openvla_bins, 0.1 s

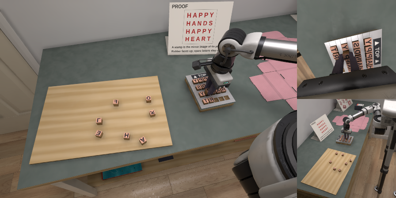R 245 -39 687, -1 57 82, -23 -80 55, 19. Base. Camera 612, 0 -56 -83

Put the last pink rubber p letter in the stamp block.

128 129 129 128 128 128 0 128 128 128
